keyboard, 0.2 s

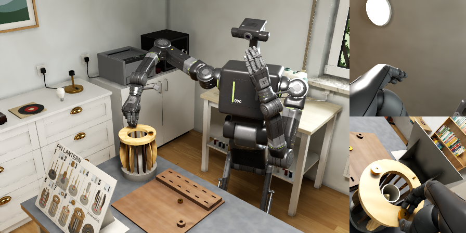R -200 804 1563, 0 100 1, -31 1 -95, 17, tips 14 31 124, 23 63 125, 6 62 124, -10 41 56, -22 42 51. L 328 431 1435, -34 -53 78, 21 76 61, 96, tips 15 12 123, 21 -106 124, 4 -106 125, -13 -107 122, -28 -104 102. Base. Camera 1885, 0 44 90, 100 0 0

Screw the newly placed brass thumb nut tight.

R> d1 e13 x14 ring -1 2 -1
